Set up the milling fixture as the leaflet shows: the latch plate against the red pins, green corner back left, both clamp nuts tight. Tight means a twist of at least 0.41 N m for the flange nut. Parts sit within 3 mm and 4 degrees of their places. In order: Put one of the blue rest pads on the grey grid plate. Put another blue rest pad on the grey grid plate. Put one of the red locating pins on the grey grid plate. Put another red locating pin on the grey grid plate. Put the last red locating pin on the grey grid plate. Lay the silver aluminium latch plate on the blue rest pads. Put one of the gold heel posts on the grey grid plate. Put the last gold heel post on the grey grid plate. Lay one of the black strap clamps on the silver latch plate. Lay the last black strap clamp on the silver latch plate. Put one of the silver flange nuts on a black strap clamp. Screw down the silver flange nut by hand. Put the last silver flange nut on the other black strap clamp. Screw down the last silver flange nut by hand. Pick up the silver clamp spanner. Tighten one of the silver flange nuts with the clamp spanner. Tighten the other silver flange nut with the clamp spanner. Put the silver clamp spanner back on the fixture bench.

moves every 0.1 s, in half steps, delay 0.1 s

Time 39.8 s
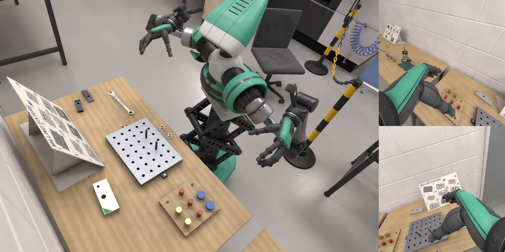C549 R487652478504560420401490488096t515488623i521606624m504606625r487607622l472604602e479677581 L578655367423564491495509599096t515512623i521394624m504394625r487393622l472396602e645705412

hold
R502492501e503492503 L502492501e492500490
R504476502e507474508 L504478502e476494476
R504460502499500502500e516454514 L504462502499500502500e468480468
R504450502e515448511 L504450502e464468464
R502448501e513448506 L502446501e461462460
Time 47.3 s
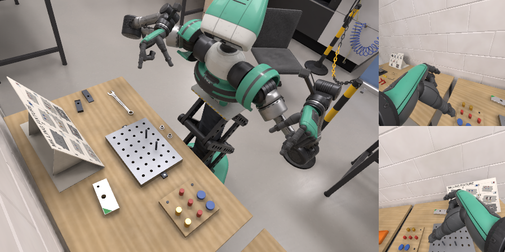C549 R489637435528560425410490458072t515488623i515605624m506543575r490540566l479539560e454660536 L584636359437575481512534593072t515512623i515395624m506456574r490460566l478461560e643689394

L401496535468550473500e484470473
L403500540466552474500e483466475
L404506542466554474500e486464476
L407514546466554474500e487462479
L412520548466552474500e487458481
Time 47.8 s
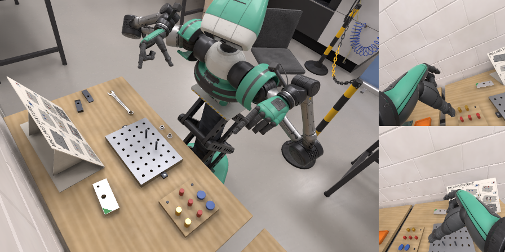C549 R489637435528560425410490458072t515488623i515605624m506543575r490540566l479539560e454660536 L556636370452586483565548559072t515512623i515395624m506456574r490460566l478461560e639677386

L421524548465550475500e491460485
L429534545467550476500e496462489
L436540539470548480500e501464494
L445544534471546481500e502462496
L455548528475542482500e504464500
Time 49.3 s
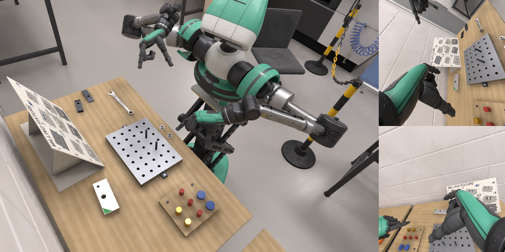C549 R489637435528560425410490458072t515488623i515605624m506543575r490540566l479539560e454660536 L528670380464586465588520457072t515512623i515395624m506456574r490460566l478461560e648650391

L512526477496504505500e520494520
L512524477496502505500e519500517
L512522479496500505500
L512518483497498503500
L510514487497498503500
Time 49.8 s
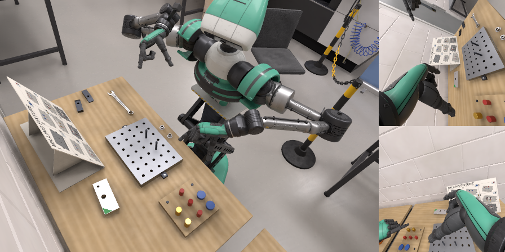C549 R489637435528560425410490458072t515488623i515605624m506543575r490540566l479539560e454660536 L531676374459583462586521454072t515512623i515395624m506456574r490460566l478461560e653648396

L508510488e509502509
L506508492499500502500e506506505
L502504495
hold
hold
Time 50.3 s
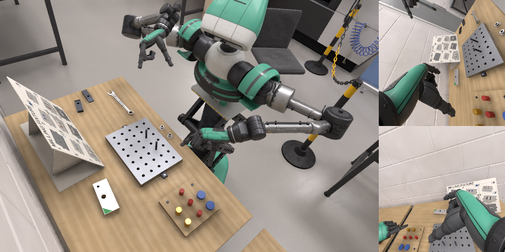C549 R489637435528560425410490458072t515488623i515605624m506543575r490540566l479539560e454660536 L533679371458582461586522454072t515512623i515395624m506456574r490460566l478461560e654649397

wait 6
R502500501
R504504500502498496500
R509508500503494493500
R514512502505492489500e500502511
R520516505505490485500e502500516
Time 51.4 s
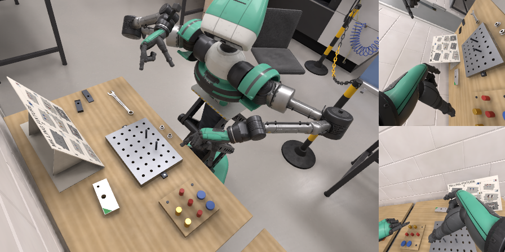C549 R491638435532560427411494455072t515488623i515605624m506543575r490540566l479539560e454660536 L533679371458582461586522454072t515512623i515395624m506456574r490460566l478461560e654649397

R526518505506488481500e502500516
R530520507508484477500e502506516
R533520508508482473500e504504521
R538520513508482467500e505504524
R544516515509482460500e505504524
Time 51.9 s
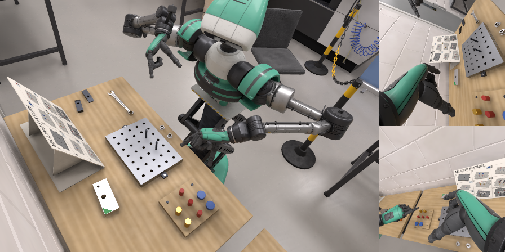C549 R499643437554556436418515444072t515488623i515605624m506543575r490540566l479539560e455661541 L533679371458582461586522454072t515512623i515395624m506456574r490460566l478461560e654649397

R546510519511480457500e505502528
R547502521509480451500e508502532
R547494523509482447500e508506532
R544484524509484441500e508506530 L502500501
R539472524509486436500e509504533
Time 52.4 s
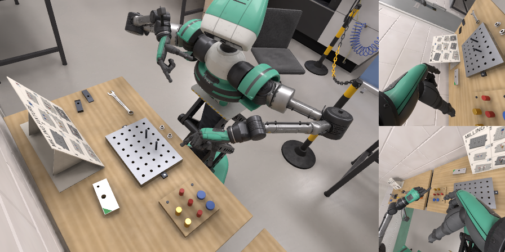C549 R513643443582529451444552435072t515488623i515605624m506543575r490540566l479539560e457661548 L533679371458582461586522454072t515512623i515395624m506456574r490460566l478461560e654649397

R531462525508490429500e514502537
R521450522508494424500e515502535
R505440518508496423500e514502533
R488434512508500418500e516502533
R471430507509506416500e518498539
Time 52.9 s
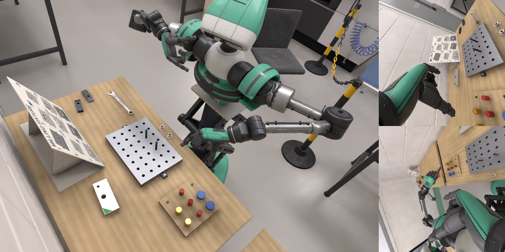C549 R518626449583467456499579439072t515488623i515605624m506543575r490540566l479539560e461662559 L533679371458582461586522454072t515512623i515395624m506456574r490460566l478461560e654649397

R451432502511510413500e520498539
R431438497512514411500e520500538
R411448493512518411500e522494538
R397462491514522410500
R383478491516526411500
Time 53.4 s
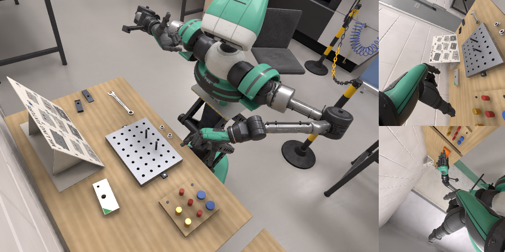C549 R496609448528425441552564443072t515488623i515605624m506543575r490540566l479539560e466660569 L533679371458582461586522454072t515512623i515395624m506456574r490460566l478461560e654649397

R376498493518528412500
R373518495520528412500
R375538501523528414500
R382556508525530415500
R392572515526530417500
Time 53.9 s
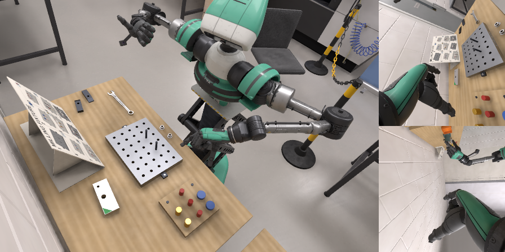C549 R460617447454446429572524435072t515488623i515605624m506543575r490540566l479539560e473658578 L533679371458582461586522454072t515512623i515395624m506456574r490460566l478461560e654649397

R407584522524528421500e525482527
R422590526526526424500e524486524
R438594531527522426500e523488521
R455596537525520430500e524486520
R471594540523520434500e524488520
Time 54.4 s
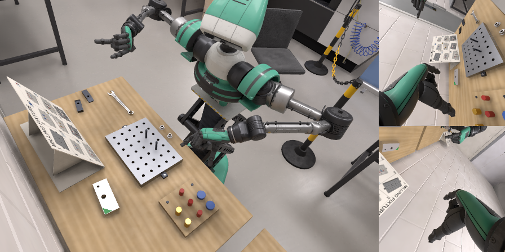C549 R440641454422501437563495422072t515488623i515605624m506543575r490540566l479539560e479655583 L533679371458582461586522454072t515512623i515395624m506456574r490460566l478461560e654649397

R484588541523518438500
R495582540522514442500
R505570537520512445500
R513562534518510451500
R518552532515508456500
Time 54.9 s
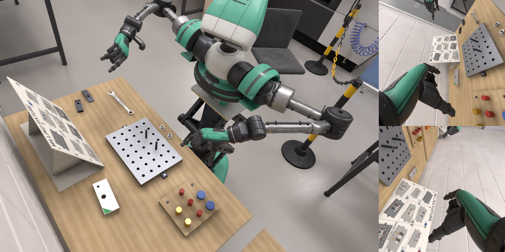C549 R439667466432557454543481412072t515488623i515605624m506543575r490540566l479539560e486651588 L533679371458582461586522454072t515512623i515395624m506456574r490460566l478461560e654649397

R520544529514508460500
R520536524511506466500
R519528522509504471500
R516520518508502477500
R512514512506502483500
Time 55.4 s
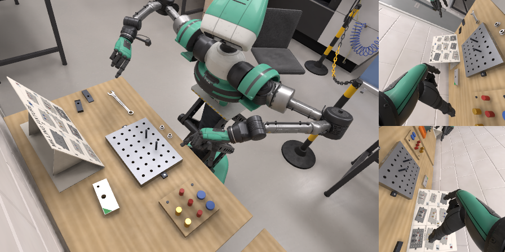C549 R444677473449578463533478408072t515488623i515605624m506543575r490540566l479539560e488649590 L533679371458582461586522454072t515512623i515395624m506456574r490460566l478461560e654649397

R508510506503502488500
R505506504
hold
hold
hold
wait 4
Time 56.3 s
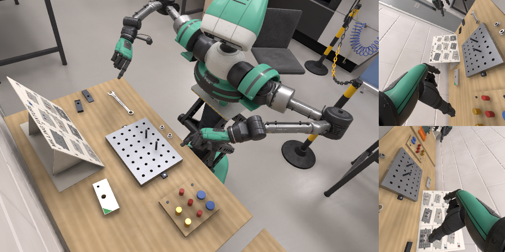C549 R446679474454582465531478407072t515488623i515605624m506543575r490540566l479539560e489649590 L533679371458582461586522454072t515512623i515395624m506456574r490460566l478461560e654649397

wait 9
R497526497t500501500i500495501 L507522494499496497500t500499500i500504501
R493556492t500506502i500488502 L515548491496494494500t500494502i500512502
R488580488501500498500t500512501i500484501 L521574487496492489500t500488501i500517501
R486590487t500515501i500486501 L525588483497490488500t500485501i500514501
R488584488i500488500 L528594482497488488500i500511500
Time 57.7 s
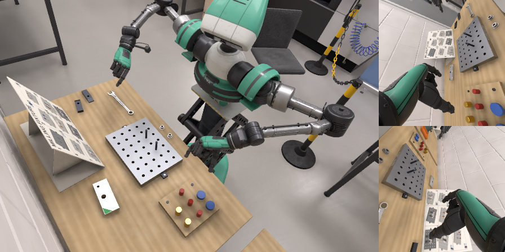C549 R444692472455582465531478407056t515497625i515591625m506543575r490540566l479539560e487649589 L537691369465583457589516458056t515503625i515409625m506456574r490460566l478461560e655647399

R491564491t500510500i500495500 L530594483495488487500t500490500i500505500
R495536496t500511500i500496500 L529592484495488487500t500495500i500504500
Rt500501500i500499500 L526586485495490487500t500496500i500503500
Rt500508499i501488499m500500498r500500499l500501499 L520572489495492491500t500497500
Rt500500499i500498500m500501500r500500499 L515558491498496495500t500497500
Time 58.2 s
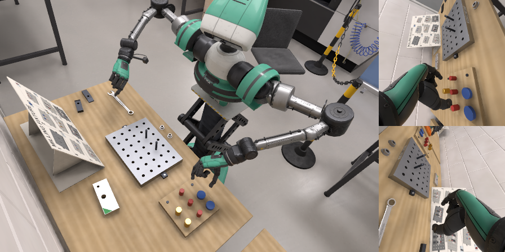C549 R442704471455582466531478407037t515510625i515580625m506543574r490540566l479539560e483652586 L545717364480585451595503468039t515491625i515418626m506456574r490460566l478461560e653646397

Rt500503500i500499500r501500500 L507548494499498497500t500497500
Rt500501500m500500501r500500501l500500501 L503540497i500503500
L503524499t500493499i500509499m500500498r500500498l501500498
L500508500t500499500i500501500m501500500r500500499l501500500
Li500496500m500500501r500501500
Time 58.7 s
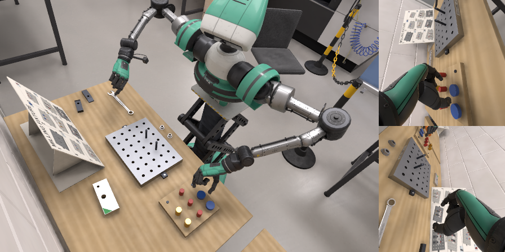C549 R442703471454582466531478407033t515514624i515579625m506544574r490540567l478539560e483652586 L546726363482585450595502468030t515485624i515424625m506456573r490460565l479461559e652648395

Li500494500r500500501l500500501
hold
hold
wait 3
L503498499
hold
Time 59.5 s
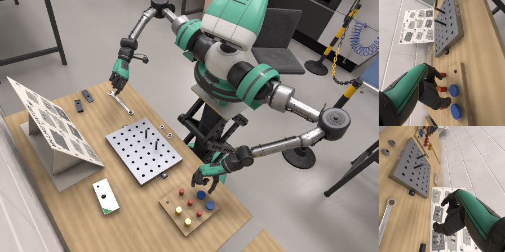C549 R442703471454582466531478407032t515514624i515579625m506544574r490540567l478539560e483652586 L546726363482585450595502468035t515488625i515419625m506456575r490460566l479461560e652648394

hold
hold
L501510498t500494500i500505500
L502522495
L503526493t500494500i500505500
L504526491t500496500i500505500
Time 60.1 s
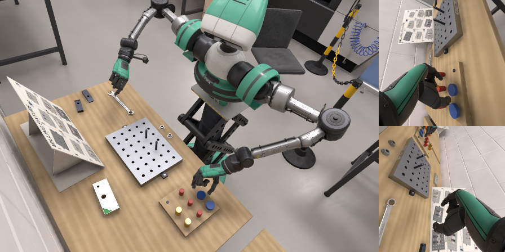C549 R442703471454582466531478407032t515514624i515579625m506544574r490540567l478539560e483652586 L547728362482585450595502468029t515483625i515423625m506456575r490460566l479461560e651649394

L504526491t500496500
L502522495502500501500t500496500i500504500
L503514497t500496500i500504500
Lt500495500i500504500
Lt500495500i500504500
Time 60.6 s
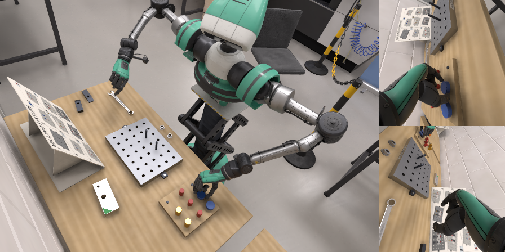C549 R442703471454582466531478407032t515514624i515579625m506544574r490540567l478539560e483652586 L548734361481585451595503469021t515478625i515428625m506456574r490460566l479461560e650651392

Lt500499500i500501500
Lt500495499i500505499m500500499r500500499l500500499
Lt501491497i501509498m500500497r500500497l500500497
Lt501488497i501511498l501500497
Lm500500497r500500497
Li501512498m500500497r500500497l501499497
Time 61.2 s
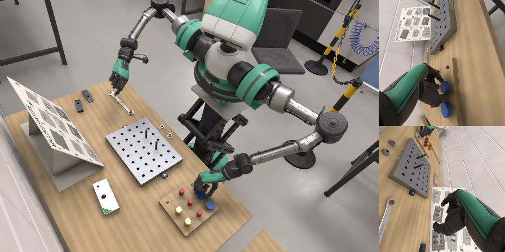C549 R442703471454582466531478407032t515514624i515579625m506544574r490540567l478539560e483652586 L548734361481585451595503469017t516475624i515429625m506456572r490460563l479461557e650651392

Lm500500497
L500496500m500500497r500500497l500500498
L500486500m500500497r500500497l500500498
L500474500
L499466502m500500497r500499497l500499498
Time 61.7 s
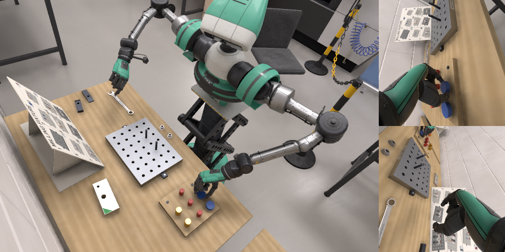C549 R442703471454582466531478407032t515514624i515579625m506544574r490540567l478539560e483652586 L548732361481585451595503469017t516475624i515430626m506456567r490460559l479460554e651650393

L493462506500502500500
L471466524500506500500m500500497l500499498
L448472547500512500500m500499498r499499499
L433476562500516500500
L426480568500518500500
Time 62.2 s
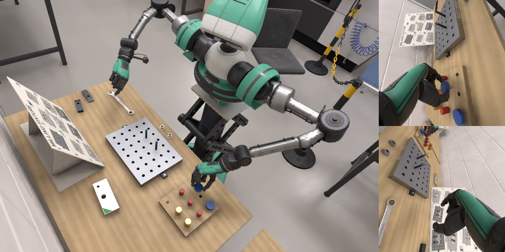C549 R442703471454582466531478407032t515514624i515579625m506544574r490540567l478539560e483652586 L540724368478585452593503463018t516475624i515430626m506456563r490459557l478459551e648652390

L425482569500518500500t500489497r500498499l500499500
L425482569499518502500
L425482569499518502500
L423482569500518500500e427560463
L424482567500518500500e418556468
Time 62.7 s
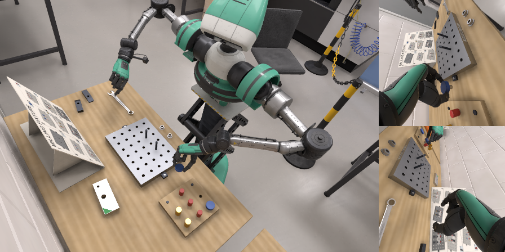C549 R442703471454582466531478407032t515514624i515579625m506544574r490540567l478539560e483652586 L519719386471585456585503448018t515475624i515430625m506455563r490457556l478458551e633670380

L424482567500518500500e409554474
L425484569500518500500
L425482569499518502500
L425482569501518503500
L425482569499518502500
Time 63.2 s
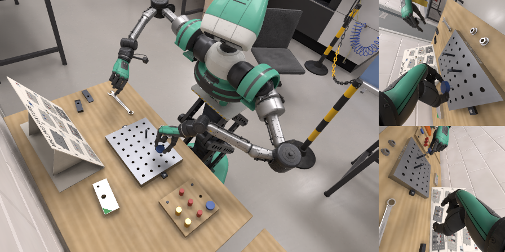C549 R442703471454582466530478407032t515514624i515579625m506544574r490540567l478539560e483652586 L500715403465585461577502436018t515475624i515430625m506455563r490457556l478458551e612681376

L426486568500518500500
L427490566500518500500
L438498555501516503500
L454512543501512503500
L472530527
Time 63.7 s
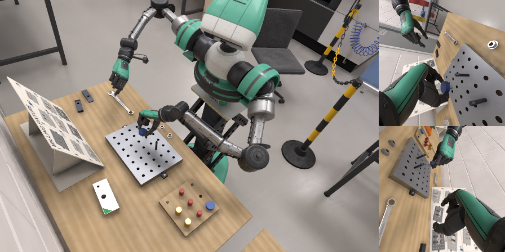C549 R442703471454582466530478407032t515514624i515579625m506544574r490540567l478539560e483652586 L479713421459585468564503424018t515475624i515430626m506455563r490457556l478458551e584688379

L485542513
L496546505500502500500e502512505
L500540500
L501524498
hold
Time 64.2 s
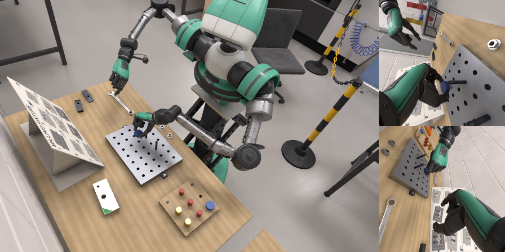C549 R442703471454582466531478407032t515514624i515579625m506544574r490540567l478539560e483652586 L476724424458585469563502422018t515475624i515430626m506455563r490457556l478458551e583692381

hold
L502498501
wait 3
L501502498502500501500
L502506495
L503508493502500501500
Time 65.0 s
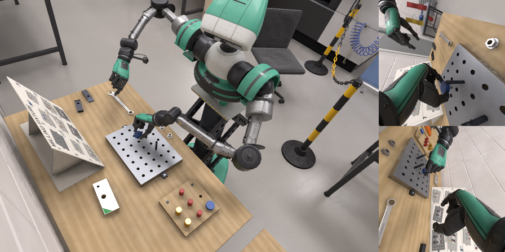C549 R442703471455582466531478407032t515514624i515579625m506544574r490540567l478539560e483652586 L476725424457585469563503422018t515475624i515430626m506455563r490457556l478458551e584692380

L505508494502500501500
L505508494504500500500
L502508495
L502506496
L501506498
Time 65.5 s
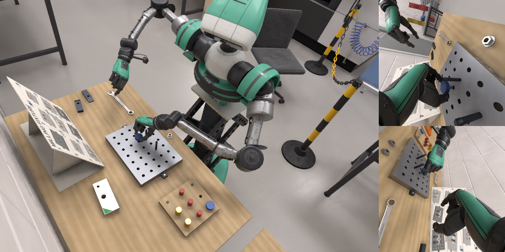C549 R442703471454582466531478407032t515514624i515579625m506544574r490540567l478539560e483652586 L476727422457586471563505422018t515475624i515430626m506455563r490457556l478458551e586692380

L501510498
L500512500
hold
hold
L502500501
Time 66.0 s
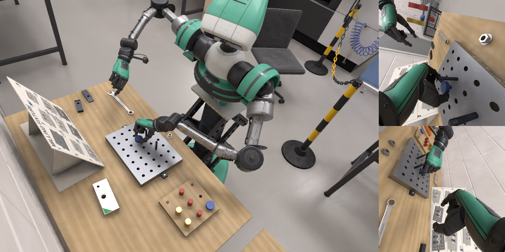C549 R442703471454582466531478407032t515514624i515579625m506544574r490540567l478539560e483652586 L477729422457586471563505422018t515475624i515430626m506455563r490457556l478458551e587693381

hold
hold
L500498500
L500502500
L500508500
L500514500t500489498i502512497
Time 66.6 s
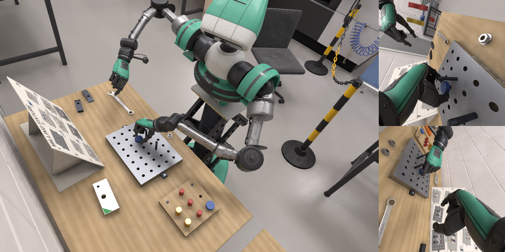C549 R442703471454582466531478407032t515514624i515579625m506544574r490540567l478539560e483652586 L477730422457586471563505422018t515475624i515430626m506455563r490457556l478458551e587694381

L500516500
L500512500
hold
hold
Lt501494499i501506499
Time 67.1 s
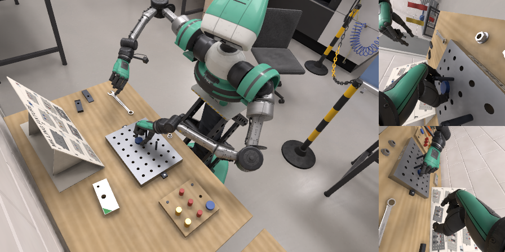C549 R442703471454582466531478407032t515514624i515579625m506544574r490540567l478539560e483652586 L477733422457586471563505422018t514476624i516431625m506455563r490457556l478458551e587695381

R500500500 Lt501500500i500501500
Lt500501500i500499500
L501496498t501502500i500499500
L501474498t501503500i500498500
L501448498t500503500i500498500
